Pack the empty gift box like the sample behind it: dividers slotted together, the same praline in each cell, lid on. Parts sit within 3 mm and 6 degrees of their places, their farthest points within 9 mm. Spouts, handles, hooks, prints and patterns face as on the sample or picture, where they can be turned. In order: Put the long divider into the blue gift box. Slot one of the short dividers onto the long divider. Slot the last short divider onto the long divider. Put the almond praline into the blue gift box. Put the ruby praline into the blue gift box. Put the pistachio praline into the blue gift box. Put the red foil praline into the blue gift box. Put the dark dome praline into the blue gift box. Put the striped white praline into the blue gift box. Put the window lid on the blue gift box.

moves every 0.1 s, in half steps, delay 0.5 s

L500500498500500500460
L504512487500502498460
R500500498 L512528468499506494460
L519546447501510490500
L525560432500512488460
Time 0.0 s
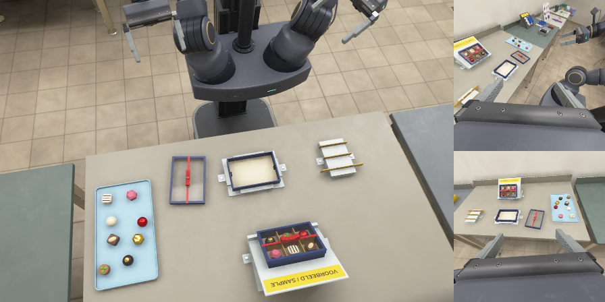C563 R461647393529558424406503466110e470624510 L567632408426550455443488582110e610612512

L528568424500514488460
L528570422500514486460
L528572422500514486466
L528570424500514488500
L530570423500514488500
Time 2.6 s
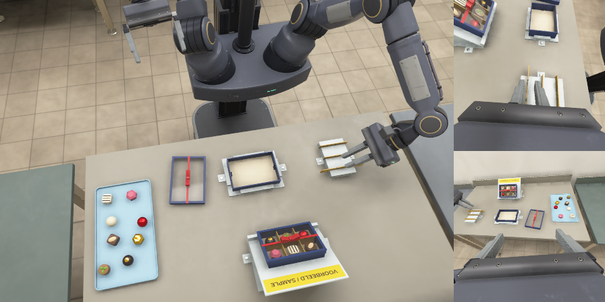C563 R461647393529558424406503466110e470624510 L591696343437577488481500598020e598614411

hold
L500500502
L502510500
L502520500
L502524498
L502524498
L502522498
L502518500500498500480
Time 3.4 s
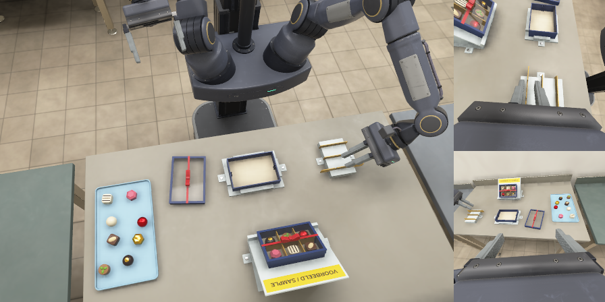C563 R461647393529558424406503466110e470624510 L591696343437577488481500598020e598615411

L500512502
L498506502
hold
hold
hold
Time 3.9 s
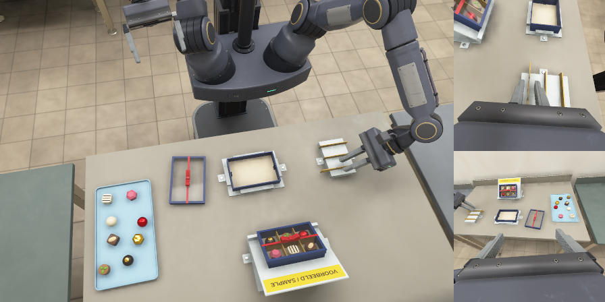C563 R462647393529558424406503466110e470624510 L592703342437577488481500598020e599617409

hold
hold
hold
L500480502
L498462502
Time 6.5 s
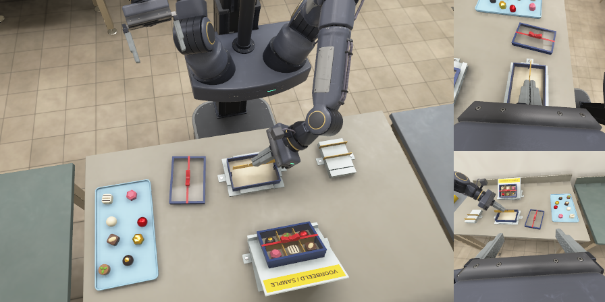C563 R461647393529558424406503466110e470624510 L524694339437577488480500598001e568609414

hold
L500498502500502500500
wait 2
L500500498
L497500496500502500500
L498506498
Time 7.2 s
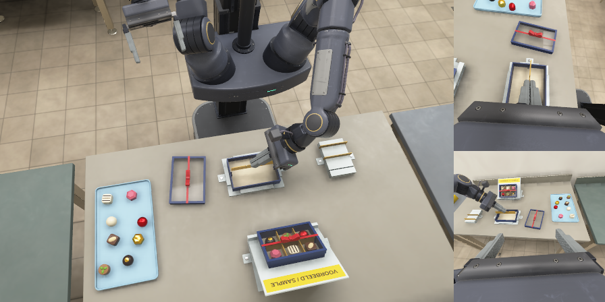C563 R461647393529558424406503466110e470624510 L524696339437577487480500598001e567610413

L500512500
L500514502
L500512502
L500512502
L500514502
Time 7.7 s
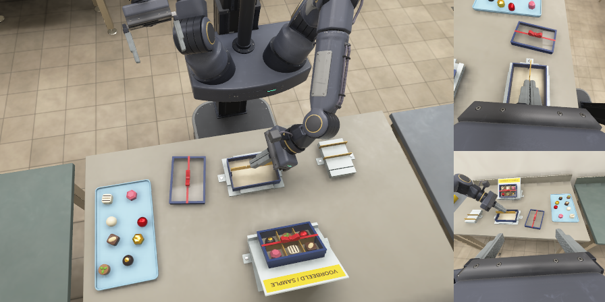C563 R461647393529558424406503466110e470624510 L523696339437577489481499598001e567611412

L500518502
L500520500
L498518500
L498518500
L498524500
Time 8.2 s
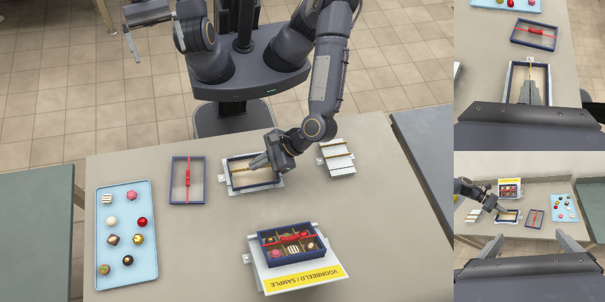C563 R461647393529558424406503466110e470624510 L523700338437577489482499598001e567612410

L498526500500500498513
hold
L498522500
hold
hold
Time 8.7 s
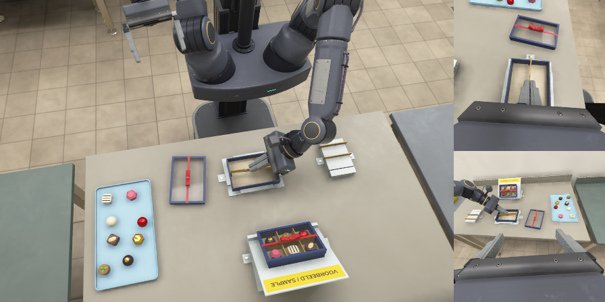C563 R461647393529558424406503466110e470624510 L523702339436576488482500598001e568613409

hold
hold
L502496502500500500500
hold
hold
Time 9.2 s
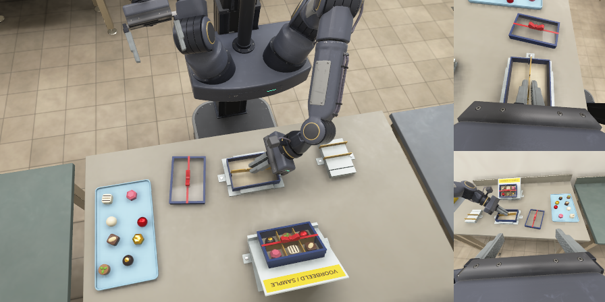C563 R461647393529558424406503466110e470624510 L523705339437576488482500598014e568614408

hold
hold
hold
L502500502
hold
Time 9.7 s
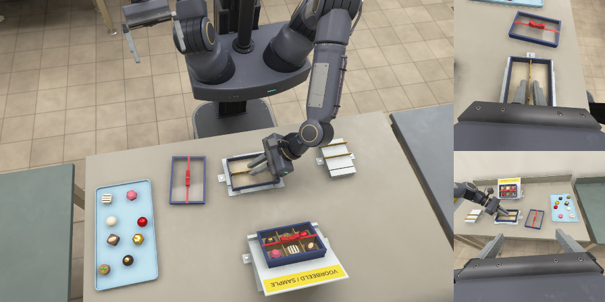C563 R461647393529558424406503466110e470624510 L523705338437577489482500598014e567614408

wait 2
L500494502
L500488502
L500478502
L503468504500500500506
L509452505
L521442505
L550454512
L581474518
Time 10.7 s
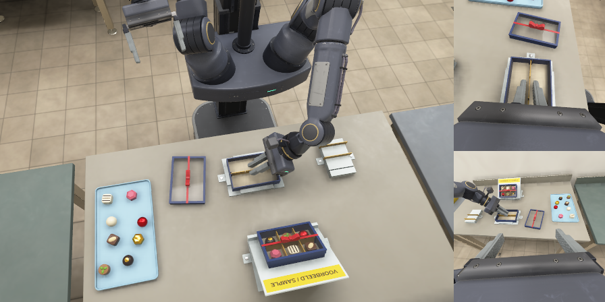C563 R461647393529558424406503466110e470624510 L523704338437577488482500598014e567614408

L600488523
L602494525e543488517
L602496525
L598498523
L602500523
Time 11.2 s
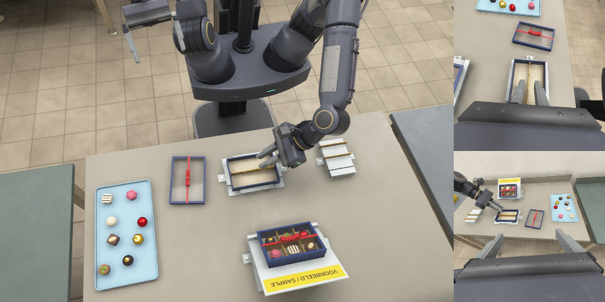C563 R461647393530558424406503466110e470624510 L531692340437577488482500598020e571609414

L602500523
L598502523
L598502521
L598504521500498500500
L591506520
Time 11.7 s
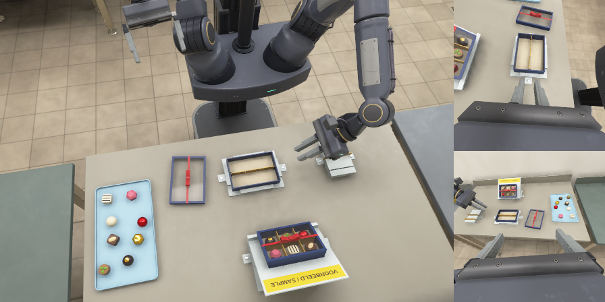C563 R461647393530558424406503466110e470624510 L559691346437576488482500598020e583606418

L567510517e522512495
L544514512e511512490
L521518505
L508520503
L502512502
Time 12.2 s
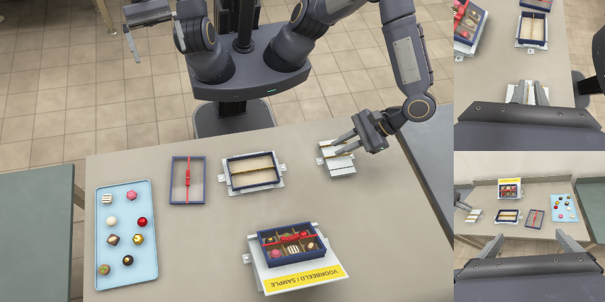C563 R462647393529558424406503466110e470624510 L586692351437576488481500598020e595607420

hold
hold
hold
hold
hold
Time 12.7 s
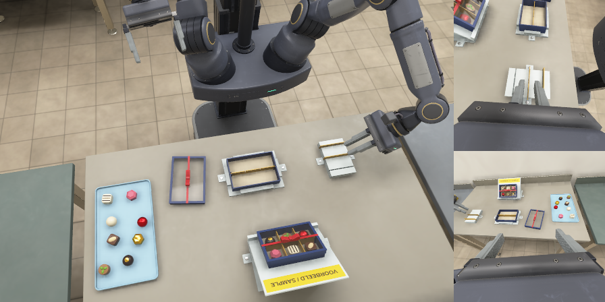C563 R462647393529558424406503466110e470624510 L595697353437576488481499598020e599610418

hold
L498498500
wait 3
L498510502
L498520502
L498526500
L498526500
L500522502
L500518502498500498480
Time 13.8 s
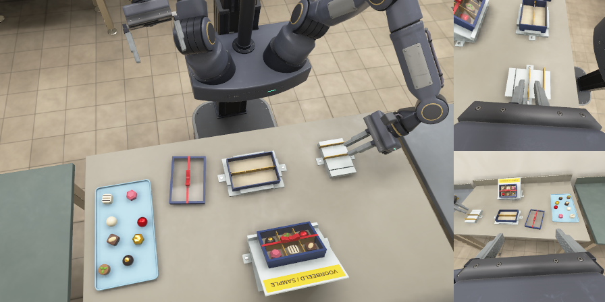C563 R461647393529558424406503466110e470624510 L595697352437576488481500598020e599610417

L498512502
L498506502
hold
hold
hold
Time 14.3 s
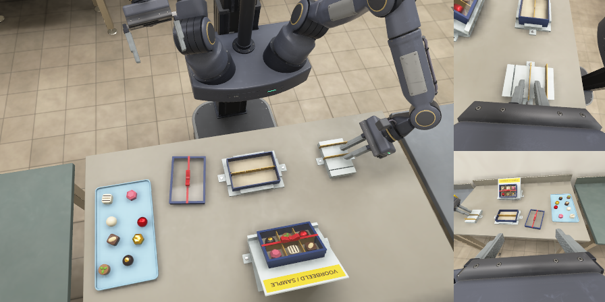C563 R462647393529558424406503466110e470624510 L595703352437576488481500598020e600613415

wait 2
L500482500
L498462500
L492444499500496502500
L482440498498490502500
L463454495497478504500
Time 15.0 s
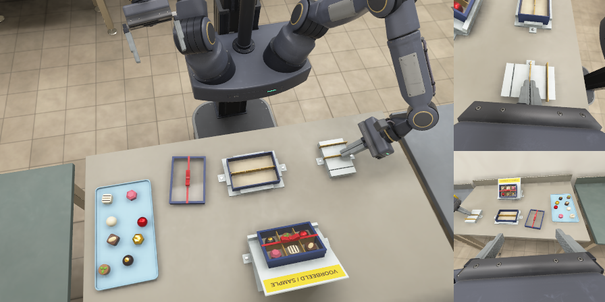C563 R462647393529558424406503466110e470624510 L594705352437577487481501598001e600613414

L445476493497468506500
L438490490495466507500
L436494488495464507500
L436496488495462507500
L436496490497462506500
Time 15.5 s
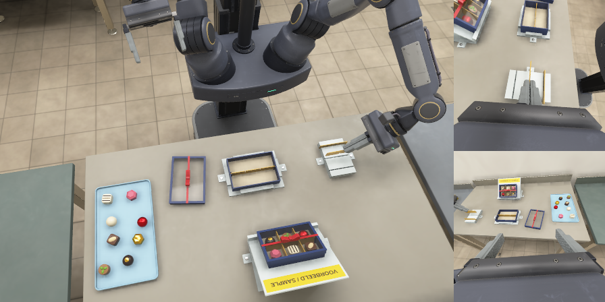C563 R462647393529558424406503466110e470624510 L593694352437576485477501597001e599608420

L438496490499462504500
L436498488499462504500e471484524
L438498488499462504500e470486518
L438498488498462502500e470488514
L438498490500462500500
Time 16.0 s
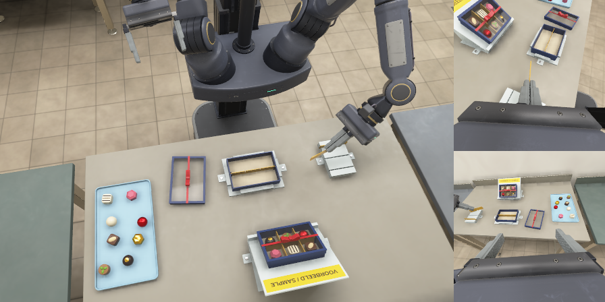C563 R461647393529558424406503466110e470624510 L576691349441571461447502585001e594600431

L438500490502462502500
L436500490502462502500
L440500490502462500500e466502490
L440500490504462499500e468506484
L440500488504462499500e457508479
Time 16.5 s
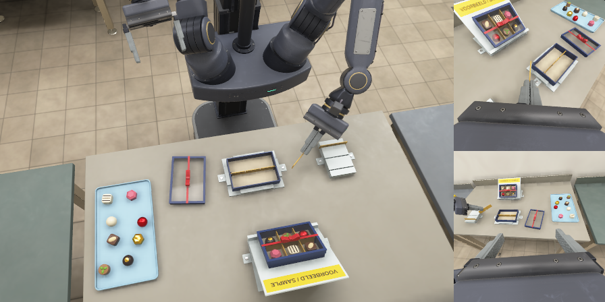C563 R461647393529558424406503466110e470624510 L558691346456568442420500560001e586596437

L438502490506462499500
L438502492506462499500
L440504492508464497500
L445504493508466497500
L453508496508472499500
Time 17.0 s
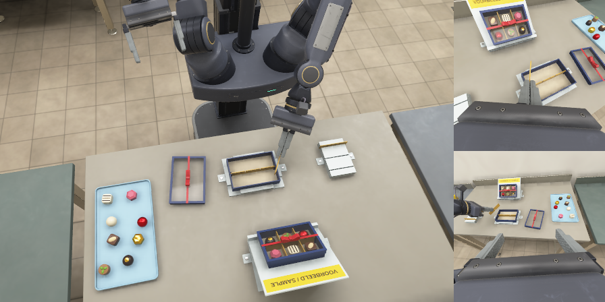C563 R461647393529558424406503466110e470624510 L541691343479570432404499528001e577596436

L465512497506478499500
L482518498502488500500
L492520499500494500500
L500512500
hold
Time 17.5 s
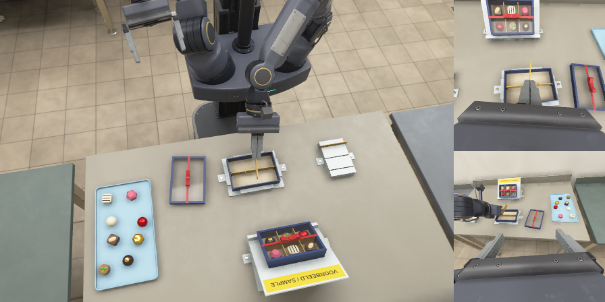C563 R461647393529558424406503466110e470624510 L524692341504575434400500493001e561601429

L502498500500500500500
hold
hold
hold
hold
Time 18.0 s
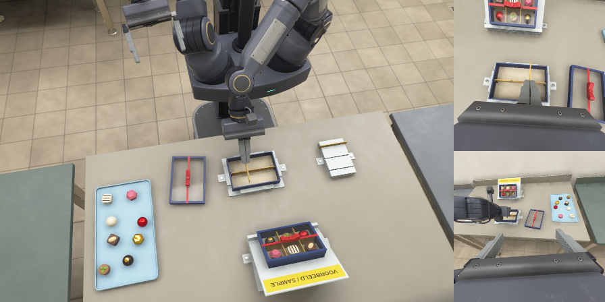C563 R461647393529558424406503466110e470624510 L519696341512577437402501482001e553605425

hold
hold
L502500502
hold
hold
L502498502
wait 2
L502500500
L502500498500498500500
L502506498
L502512500
L502514502
L500512502
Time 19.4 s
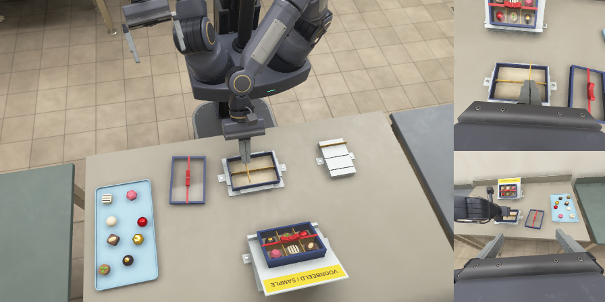C563 R461647393529558424406503466110e470624510 L519696341512577437402501482001e554605425

L500512502
L500514502
L502516502
L502518502
L502518502
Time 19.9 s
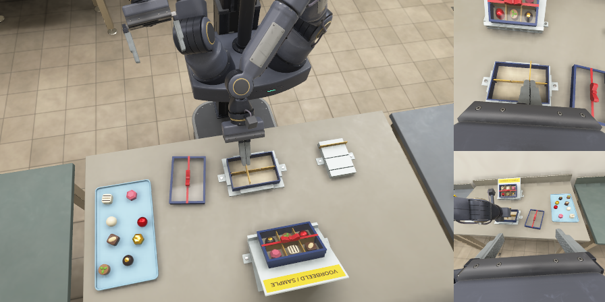C563 R461647393529558424406503466110e470624510 L519699340513577437402501481001e552606424

L502518500
L502516502
L504516501502500500513
L502506502
L502502502
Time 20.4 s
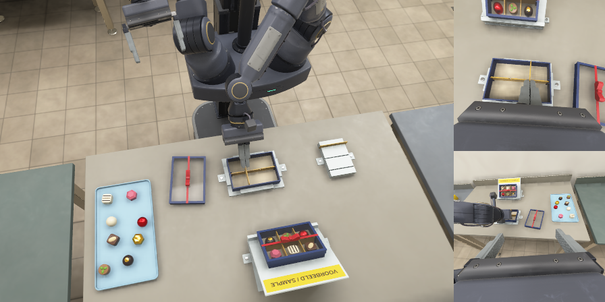C563 R461647393529558424406503466110e470624510 L519703340513576437402501481001e550607423

hold
hold
L502498500
hold
hold
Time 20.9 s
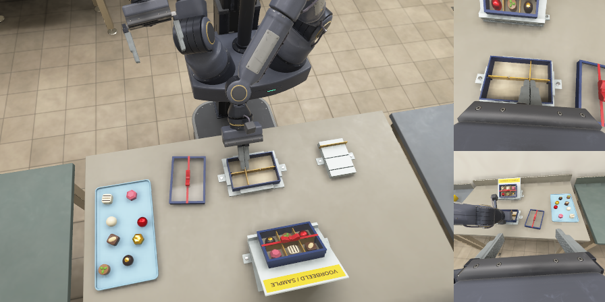C563 R461647393529558424406503466110e470624510 L519705340513576437402501481001e549608422

hold
L502494502
L502488502
L502478502
L502464502500498500506
L511448505500494500500
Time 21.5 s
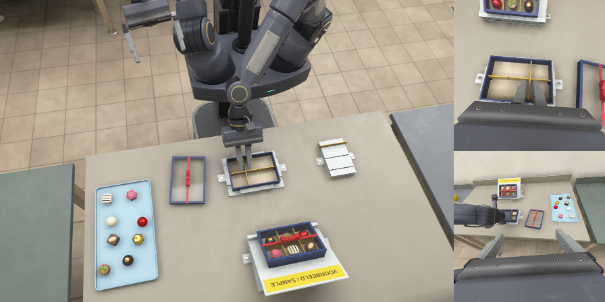C563 R461647393529558424406503466110e470624510 L519706340513577437402501481014e549608422

L521442507500488500500e521480523
L538456509500476500500e511484523
L550478514500468500500
L559492518500464500500
L561496518498462500500
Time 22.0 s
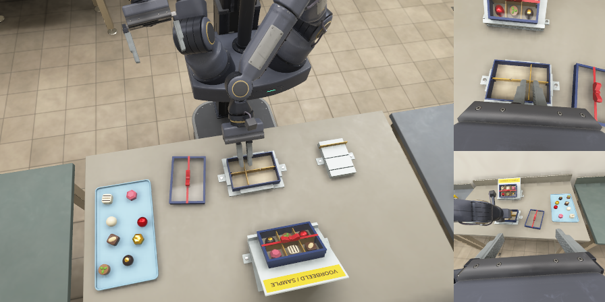C563 R461647393530558424406503466110e470624510 L519699341513577437402501480014e552606423

L557496519498462500500
L559496518500462500500
L559498518500462500500
L559500518500462500500
L559500520500462500500
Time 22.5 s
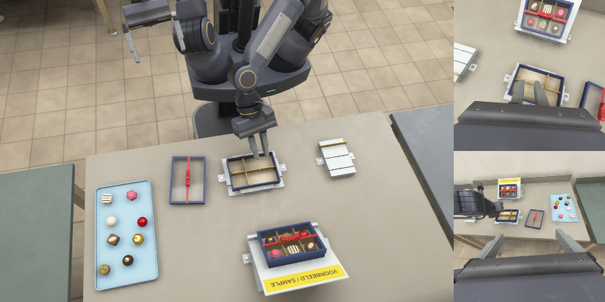C563 R461647393530558424406503466110e470624510 L532692344529577443410501456020e555603428

L557498519500462500500
L557498519500462500500
L557500521500462500500
L557500521500464500500e501504494
L557500521500464500500e501504492
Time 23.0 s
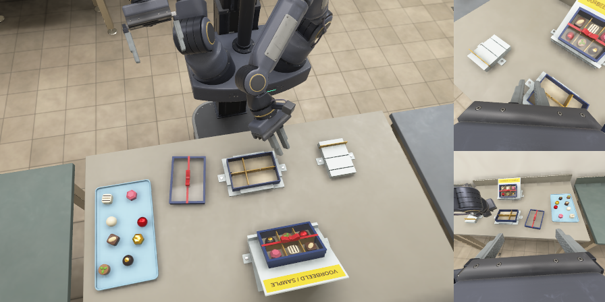C563 R461647393530558424406503466110e470624510 L547691348547577456432500427020e555602428

L557500521500462500500
L555502519500462500500
L555502519500462500500
L555502521500464500500
L555502521500464500500
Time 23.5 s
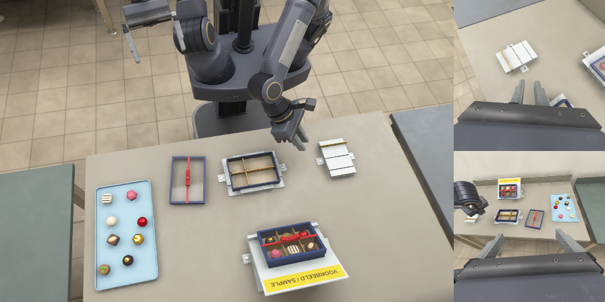C563 R461647393529558424406503466110e470624510 L563691353559577476462500407020e557603427

L553504519500464500500
L542510515500472500500
L532514512500478500500
L519518510500486500500
L511518505500494500500
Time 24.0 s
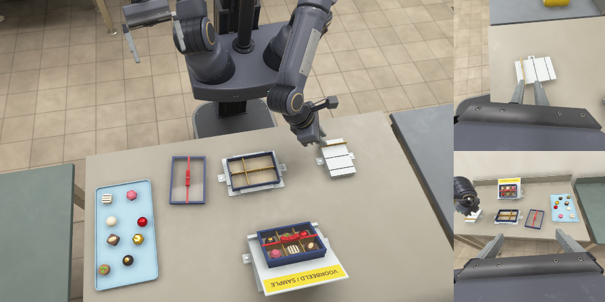C563 R461647393529558424406503466110e470624510 L578692358564577498497500400020e559604423

L504510503500498500500
hold
hold
hold
hold
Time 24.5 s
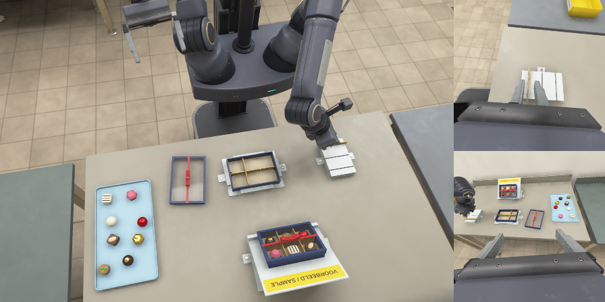C563 R461647393529558424406503466110e470624510 L588696361563577512519500402020e562607418

L498510500
L496520501
L496526503
L496526503
L498524502
L500520502500500500480
L500512502
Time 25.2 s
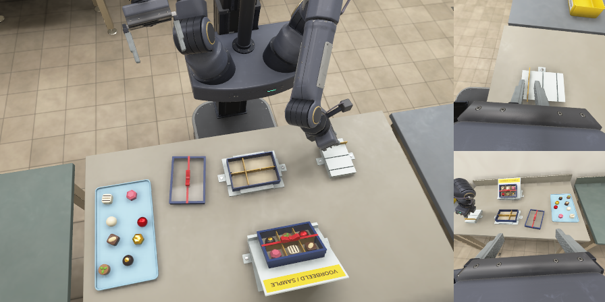C563 R461647393529558424406503466110e470624510 L587697361563577512519500402020e562608417

L500506500
hold
hold
hold
hold
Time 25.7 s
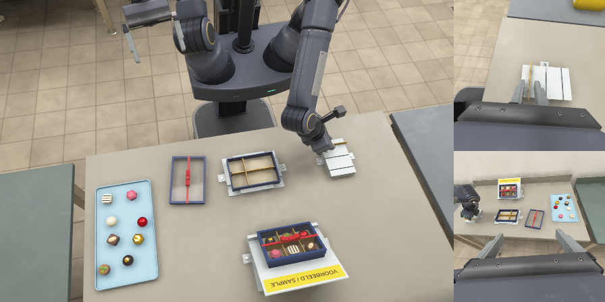C563 R461647393529558424406503466110e470624510 L586704361563577512519500402020e560610414

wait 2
L502482502
L500464502e498486518
L496446501500504500500
L488440498500510500500
L477454491500522500500
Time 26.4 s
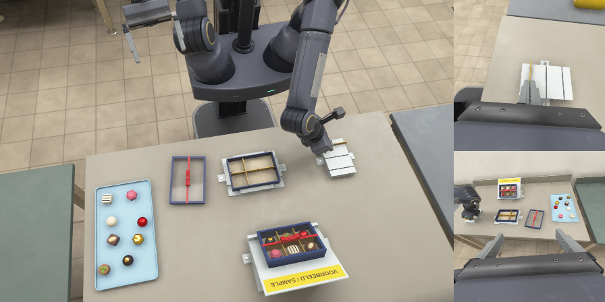C563 R461647393529558424406503466110e470624510 L586705361563577512519500402001e560611414

L464478487500532500500
L458492485500536498500
L456496486500538498500
L455496484500538500500
L455496484500538502500
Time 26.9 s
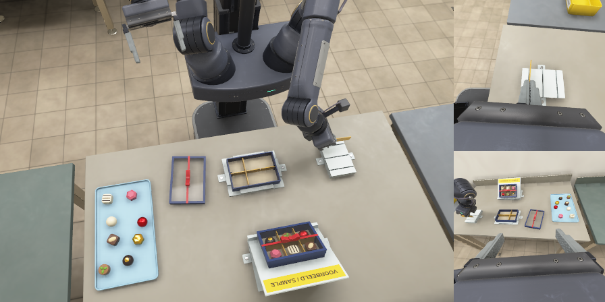C563 R461647393529558424406503466110e470624510 L585695361563577510516500401001e561606419

L458498485500538500500
L458500485500538500500
L455498484500536500500
L454498484500538500500
L454500486500538502500
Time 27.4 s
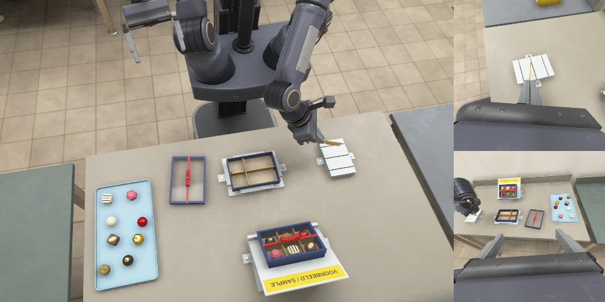C563 R461647393529558424406503466110e470624510 L574691357564576489482500402001e559603425

L456500486500536502500
L455500484498536500500
L455500484498538500500
L454500486500538500500
L454500486500538500500e499496506
